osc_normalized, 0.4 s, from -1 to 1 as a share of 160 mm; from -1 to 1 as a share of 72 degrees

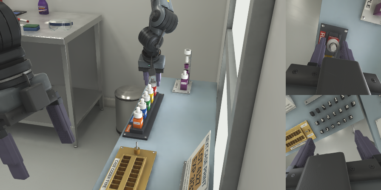R 379 -275 271, 34 0 -94, 0 -100 0, 94. L 219 429 81, -11 33 -94, 95 31 0, 36. Base. Camera 713 -544 586, -43 78 -46, 87 49 1

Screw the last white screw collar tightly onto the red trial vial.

[0.000, 0.000, 0.000, 0.000, 0.000, 0.000, -1.00, 0.003, 0.004, 0.001, -0.005, -0.005, 0.097, 0.11, 0.000, 0.000, 0.000]
